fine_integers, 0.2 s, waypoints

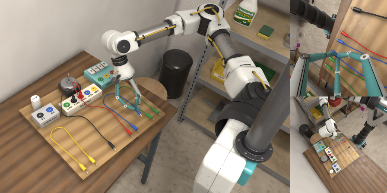R 427 -166 909, -49 6 -87, 85 -21 -49, 11, tips 0 -21 199, 7 -1 196, -7 -1 196. Camera 64 488 1807, 30 -60 -74, -81 -57 13
42685,-16634,90938,-21374,-17017,5004,1054,0,-2103,19916,686,-108,19591,-697,-95,19599

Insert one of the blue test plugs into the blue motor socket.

45982,-15884,93953,-23931,-17699,3148,1524,0,-2126,19865,-1000,-280,18900,993,-226,18939
